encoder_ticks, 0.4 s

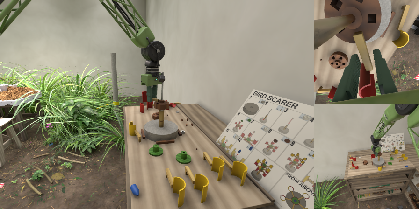R joints 7 36 101 0 43 69, 849 -93 172, 0 0 -100, -97 -24 0, 26. Torso joints 591. Base. Camera 433 -738 413, 54 78 -32, 83 -56 3
2125,2463,3193,2051,2537,2838,26,591,0,0,2048

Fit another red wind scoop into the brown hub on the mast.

2121,2445,3172,2051,2577,2828,26,591,0,0,2048
